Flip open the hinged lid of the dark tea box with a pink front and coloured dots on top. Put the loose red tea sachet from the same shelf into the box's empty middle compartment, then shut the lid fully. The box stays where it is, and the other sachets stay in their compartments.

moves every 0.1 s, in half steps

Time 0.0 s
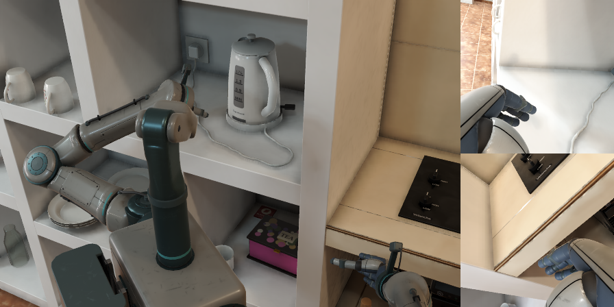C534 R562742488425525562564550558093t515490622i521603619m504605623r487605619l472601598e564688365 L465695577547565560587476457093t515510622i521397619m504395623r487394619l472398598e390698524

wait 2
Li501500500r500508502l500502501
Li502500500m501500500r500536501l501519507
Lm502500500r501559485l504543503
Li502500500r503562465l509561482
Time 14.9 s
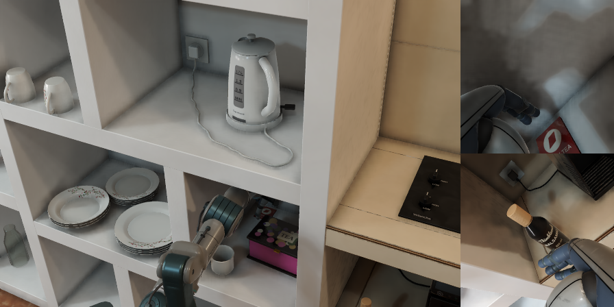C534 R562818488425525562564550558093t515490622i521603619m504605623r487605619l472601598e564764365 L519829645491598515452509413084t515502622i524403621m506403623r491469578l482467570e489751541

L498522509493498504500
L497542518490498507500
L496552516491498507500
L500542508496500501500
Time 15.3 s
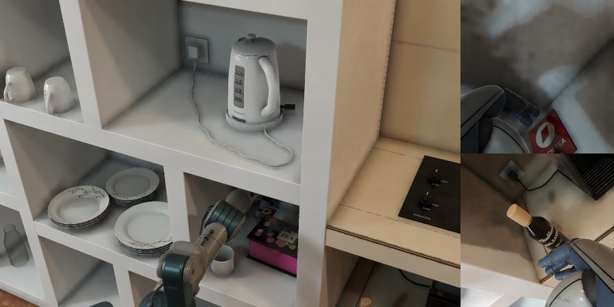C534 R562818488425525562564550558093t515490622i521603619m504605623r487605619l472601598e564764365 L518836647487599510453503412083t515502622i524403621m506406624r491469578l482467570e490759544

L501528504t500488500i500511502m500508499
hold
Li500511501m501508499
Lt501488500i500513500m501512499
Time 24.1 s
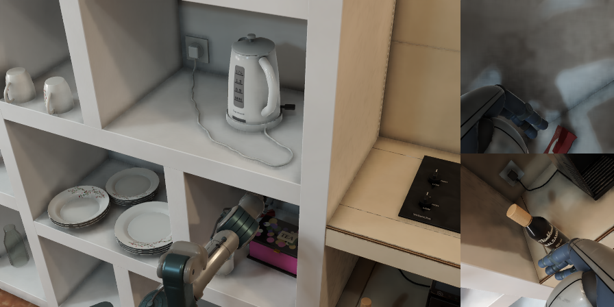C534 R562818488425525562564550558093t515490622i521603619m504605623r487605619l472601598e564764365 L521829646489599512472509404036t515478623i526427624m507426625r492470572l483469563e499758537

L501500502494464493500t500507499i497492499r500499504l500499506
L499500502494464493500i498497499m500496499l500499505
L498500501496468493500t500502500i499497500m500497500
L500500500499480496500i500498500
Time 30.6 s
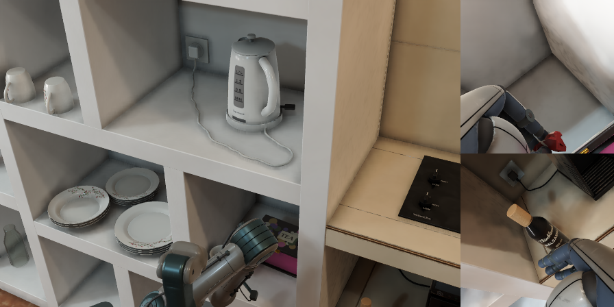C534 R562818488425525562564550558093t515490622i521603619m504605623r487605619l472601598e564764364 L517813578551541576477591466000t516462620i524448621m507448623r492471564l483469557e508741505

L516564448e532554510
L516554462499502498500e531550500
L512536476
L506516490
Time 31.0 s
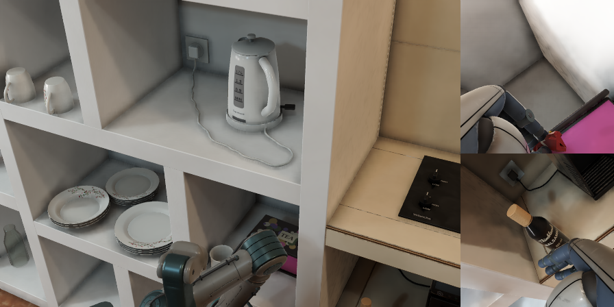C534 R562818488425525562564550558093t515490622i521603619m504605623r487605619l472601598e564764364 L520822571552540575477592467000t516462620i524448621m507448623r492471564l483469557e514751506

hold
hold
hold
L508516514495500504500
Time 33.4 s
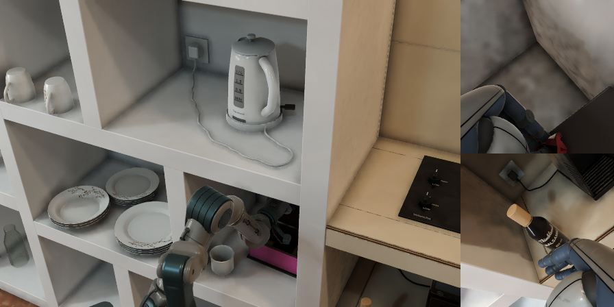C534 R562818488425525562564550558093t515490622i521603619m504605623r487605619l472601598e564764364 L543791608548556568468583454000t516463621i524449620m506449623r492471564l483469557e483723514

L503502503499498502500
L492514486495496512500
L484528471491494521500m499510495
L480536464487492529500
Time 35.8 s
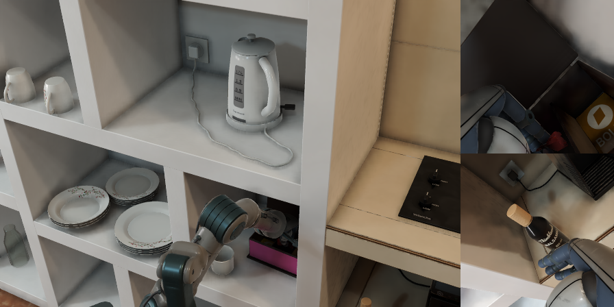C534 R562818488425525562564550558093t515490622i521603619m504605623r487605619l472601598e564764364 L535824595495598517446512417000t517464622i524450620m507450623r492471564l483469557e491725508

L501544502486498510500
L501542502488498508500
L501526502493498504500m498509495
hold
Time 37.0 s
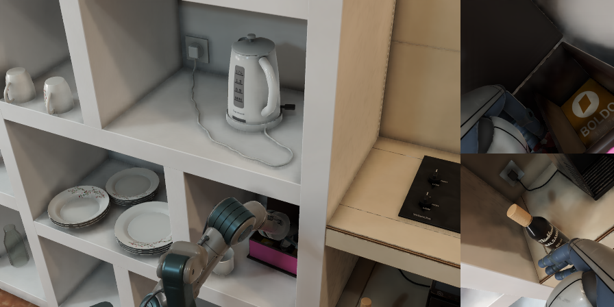C534 R562818488425525562564550558093t515490622i521603619m504605623r487605619l472601598e564764364 L536831595490599510447504415008t515464621i525442622m507441623r492470572l483469563e495730511

Lt499512501i499486502m500486500l499498509
Lt500506501i499493501m499494500r500499503l500499505
Li499498500r500499503
hold
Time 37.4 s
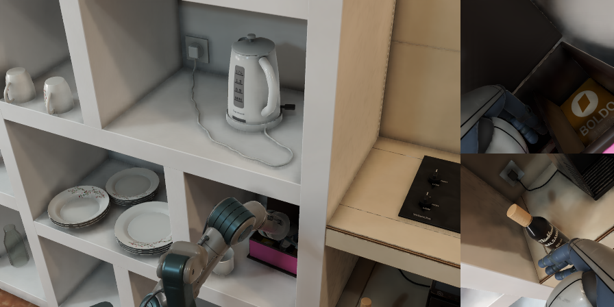C534 R562818488425525562564550558093t515490622i521603619m504605623r487605619l472601598e564764364 L536831595490599510447504415024t515472622i524433623m506434623r491469577l482468570e495730511

hold
Lm500498500l500499501
L499486498503500497500
L499466498509502493500t500501500i500499500m500497500
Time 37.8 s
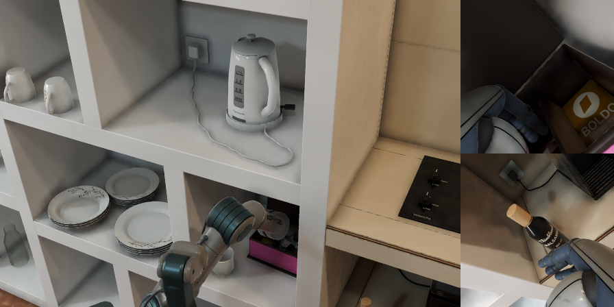C534 R562818488425525562564550558093t515490622i521603619m504605623r487605619l472601598e564764364 L536829595492599512447506416025t515472622i523433623m506432623r491469578l481468570e495729511

L499450498516502489500
L498446499519504486500i500498500m500499500
L500452500520504484500t500503500i500497500m500499500
L501458502519504480500t500501500i500498500
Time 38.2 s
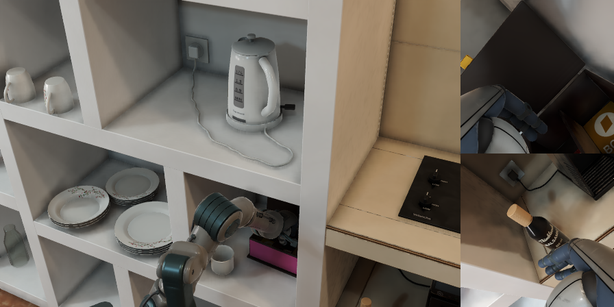C534 R562818488425525562564550558093t515490622i521603619m504605623r487605619l472601598e564765365 L536818595503596526446524419028t515474622i523431623m506430623r491469578l481468570e488723507

L501462502519504480500t500504500i500496500m500497500
L501468502518504482500
L502480499513504488500
L500492500
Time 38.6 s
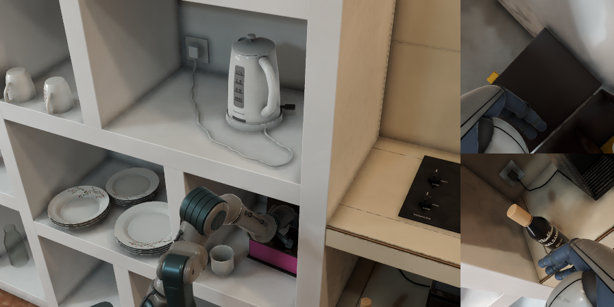C534 R562818488425525562564550558093t515490622i521603619m504605623r487605619l472601598e564765364 L536812596514592537447539424034t515477622i523427623m506428623r491469578l481468570e480719509

hold
hold
hold
L501484502509502489500t500501500m500499500e477494513
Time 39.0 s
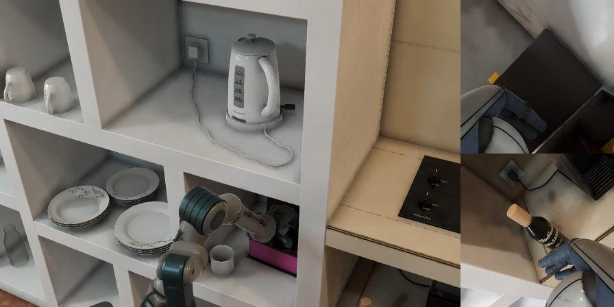C534 R562818488425525562564550558093t515490622i521603619m504605623r487605619l472601598e564764364 L537812596515591538447540425035t515477622i523427623m506428623r491469578l481468570e479719509

L501466502521502478500t500505500i500496500m500496500e460492520
L499458502525504472500t500506500i500494500m500494500e461494517
L501458504526504474500t500504500i500496500m500496500e475498513
L505452509526504474500t500506500i500494500m500494500
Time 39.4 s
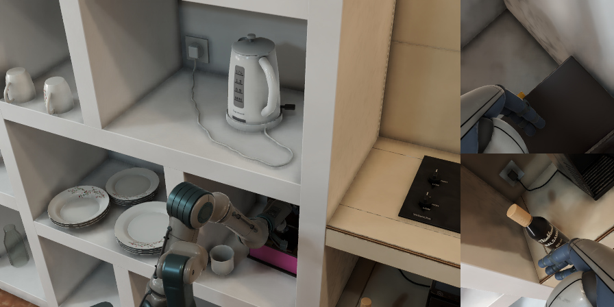C534 R562818488425525562564550558093t515490622i521603619m504605623r487605619l472601598e564765364 L537802598533578553456563436045t515482622i524422623m506422623r491469578l481468570e472718512

L509444518526504474500t500504500i500497500m500496500
L518436534523504479500t500505500i500495500m500495500
L528438546518504484500t501504500
L531468551
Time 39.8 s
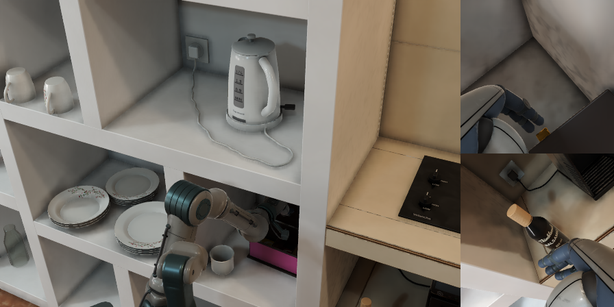C534 R562818488425525562564550558093t515490622i521603619m504605623r487605619l472601598e564765364 L542789606545564563464577448055t515487622i524418623m506417623r491469578l481468570e470719516

L531502550t500501500
L522528533498500501500
L510536514497500503500t500496500i500502500m500503500
L496526493495500504500
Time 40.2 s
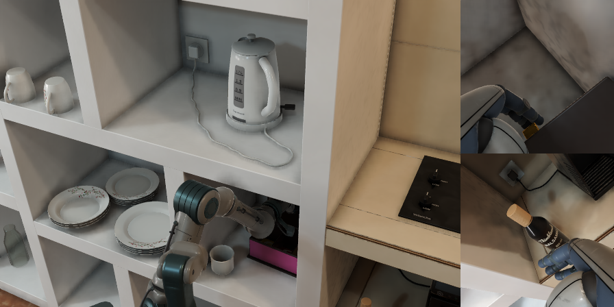C534 R562818488425525562564550558093t515490622i521603619m504605623r487605619l472601598e564764364 L546794612544566562462576446054t515487622i524418623m506418623r491469578l481468570e474724522

L485510477495500504500t500495500m500505500
L479496469497500503500i500497500m500504500
L478490465497500503500t500492500m500505500
L475486457m500506500
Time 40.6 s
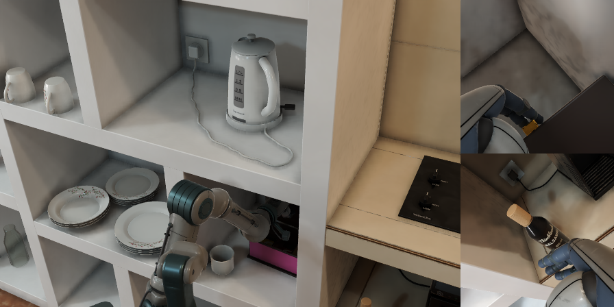C534 R562818489425525562564550558093t515490622i521603619m504605623r487605619l472601598e564765364 L541793605542568560461573444046t515481622i524415623m506424623r491469578l481468570e472720518

L471486448502500499500t500505500i500498500m500506500
L465502441505500496500i500498500m500506500
L462522438505500496500i500498500m500506500e521490457
L463540442503500497500t500493498i500503500m500504498r500500499l501500499e538498466
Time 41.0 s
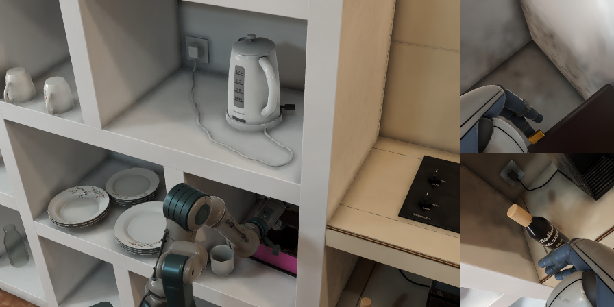C534 R562818488425525562564550558093t515490622i521603619m504605623r487605619l472601598e564765364 L534795592544565562463576447049t515486622i524413623m506431623r491469578l481468570e471716509

L466552447t502478495i499510500m500508496r500501496l502501497e538508487
L473562458502500499500t503466489i499517499m500513494l502501496e540516508
L481562468t500505501i500505500m500499502r500500501l500500501
L487558477i501507499m500495503l500499503
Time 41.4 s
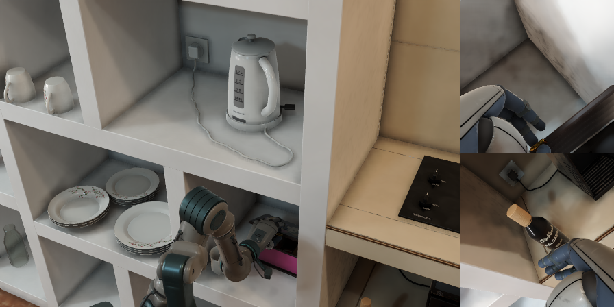C534 R562818488425525562564550558093t515490622i521603619m504605623r487605619l472601598e564764364 L528808583544564563463577448021t516468619i523425623m506438621r491469576l482468568e479719509

L489552484i501505500m500492504
L495544491
L496538495
L497532497t500487498i499502499m500505498r500500499
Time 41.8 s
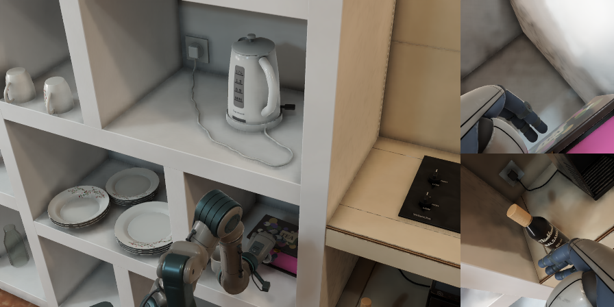C534 R562818488425525562564550558093t515490622i521603619m504605623r487605619l472601598e564764365 L527816581544564563463577448037t515484622i524431623m506432623r491469579l482468570e488725513

L497528497t502473493i499508498m500511496r500501496l501501497
L499516498t503463487i498515496m499517493l501501496
Lt500500502i501499501m500496502r499500500l500500501
L500504500498500501500t499506503i500496501m500500501r500499500l500499501
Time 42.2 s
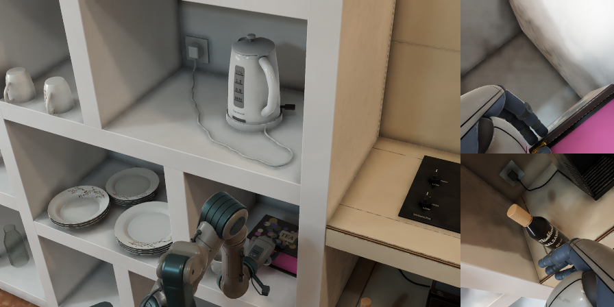C534 R562818488425525562564550558093t515490622i521603619m504605623r487605619l472601598e564764365 L527820581544564563463577448011t516463618i523437622m506437621r491469576l482469567e491728515

Lt500505502i500497501m500501500r500500498l501500500
Lt499506502i500498501m500496501r500500501l500499502
L499502496502500499500t500509501i501494500m500490501
L486498481510500493500m500488501
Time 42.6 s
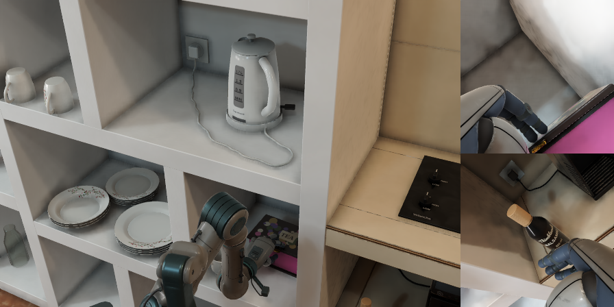C534 R562818488425525562564550558093t515490622i521603619m504605623r487605619l472601598e564764365 L526820580545562564464578449028t515474622i524430623m506430623r491469578l482468570e491728515

L475492463519500486500m500492501
L470496452526500480500t500514500i500487500m500487500
L470504452529500479500t500507500i500494500m500497500
L473514458529500479500t500516500i500485500m500487499
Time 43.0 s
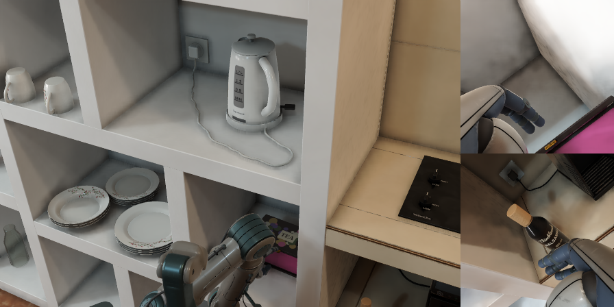C534 R562818488425525562564550558093t515490622i521603619m504605623r487605619l472601598e564764365 L520819571552543574475590465049t515484622i524420623m506419623r491469578l481468570e507740509

L477516463526500480500t500520500i500479497m500479499
L487512477517500487500t500524500i500477496m500476500
hold
L500500500
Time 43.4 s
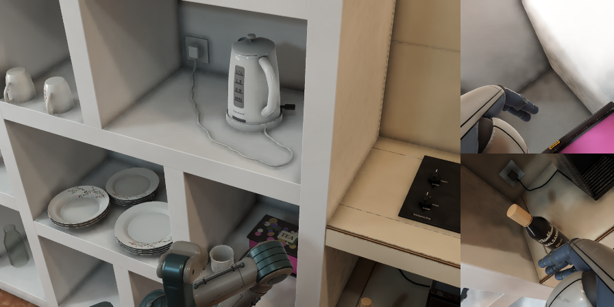C534 R562818488425525562564550558093t515490622i521603619m504605623r487605619l472601598e564764365 L518820567555531578482595475093t515508622i524397619m506396623r491469578l481468570e517756503

hold
hold
Lt500501500
hold
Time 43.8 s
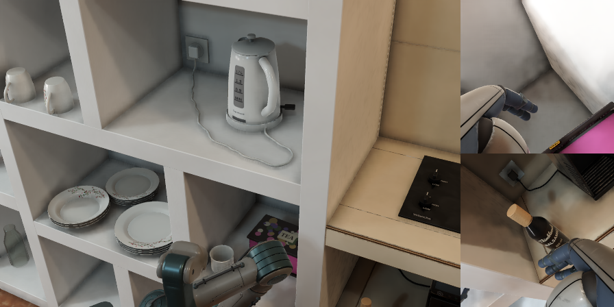C534 R562818488425525562564550558093t515490622i521603619m504605623r487605619l472601598e564764364 L518820567555531578482595475093t515510622i524397619m506395623r491469578l481468570e517756503

hold
hold
hold
hold
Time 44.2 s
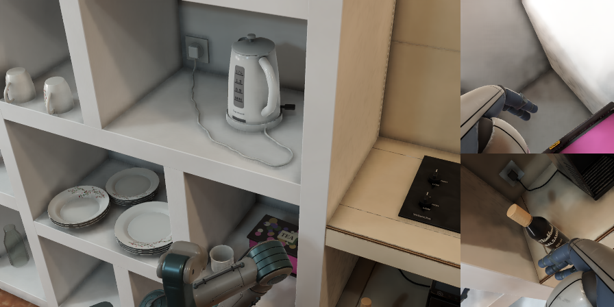C534 R562818488425525562564550558093t515490622i521603619m504605623r487605619l472601598e564764364 L518820567555531578482595475093t515510622i524397619m506395623r491469578l481468570e517756503

done
